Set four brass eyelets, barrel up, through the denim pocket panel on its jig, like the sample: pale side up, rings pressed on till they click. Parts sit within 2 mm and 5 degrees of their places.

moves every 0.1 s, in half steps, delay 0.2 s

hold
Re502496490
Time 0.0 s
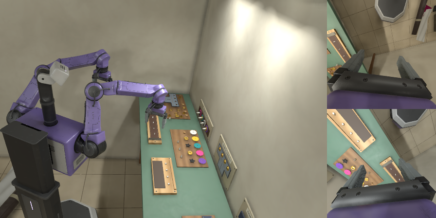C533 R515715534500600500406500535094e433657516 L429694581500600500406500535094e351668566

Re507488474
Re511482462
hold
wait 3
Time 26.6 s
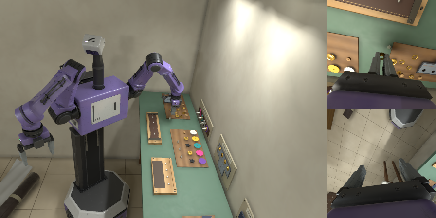C533 R398690426500600500572500569094e412630509 L550750613500600501489499599014e502637572

L507502350e449510451
L503500348e455500477
L501500348e464490499
L497500348e476486511
L495500350e488488514
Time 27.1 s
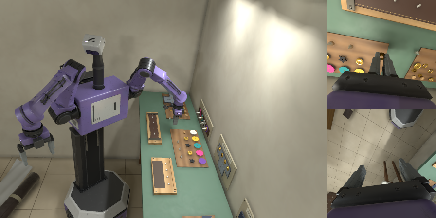C533 R397690426500600500572500569094e412630509 L552750583500600501489499599014e492639563

L491500348e498492512
L491500348e508496510
L489500346e516502506
L487500348e524506501
L485498348e524514489
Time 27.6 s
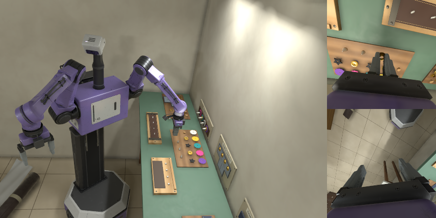C533 R397690426500600500572500569094e412630509 L550750554500600501489499599014e490638564

L483498348e528520483
L483498348e533526477
L483500350e535534473
L483500350e535542465
L483500352e535550461
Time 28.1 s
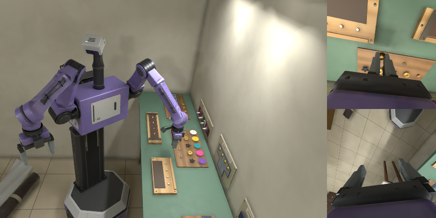C533 R397690426500600500572500569094e412630509 L547750524500600501489499599014e496642560

L483500352e531558453
L483500350e533568451
L483500350e537580447
L485504354e535594445
L487524372e529604445
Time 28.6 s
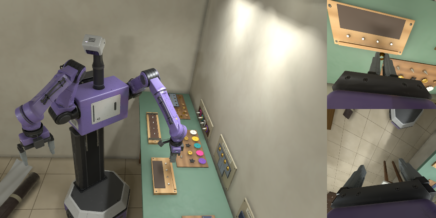C533 R397690426500600500572500569094e411630509 L544750494500600501489499599014e502654551

L490546394e527612449
L492558430e521592464
L497556462
L500538486
L500520498
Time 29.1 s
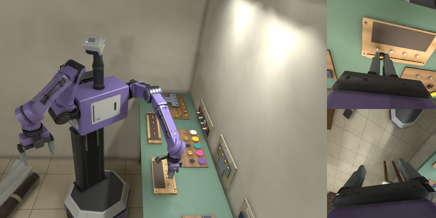C533 R398690426500600500572500569094e411630509 L541757471500600501489499599014e507674542

hold
hold
hold
hold
hold
